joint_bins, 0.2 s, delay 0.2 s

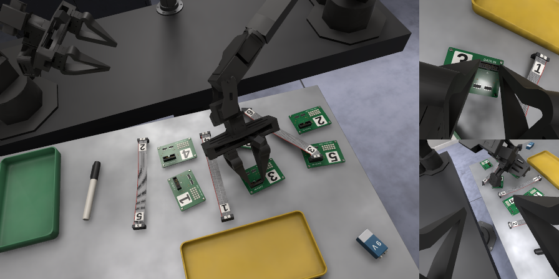R joints 48 -31 132 38 31 128, 243 -171 220, 27 77 -58, 96 -29 6, 66. L joints 57 44 65 -42 60 -95, 476 38 26, 63 9 -77, 15 -99 1, 27. Camera 762 -80 630, -55 8 -83, 27 96 -9

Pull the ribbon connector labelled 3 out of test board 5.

128 128 128 128 128 128 255 130 131 123 130 149 149 90
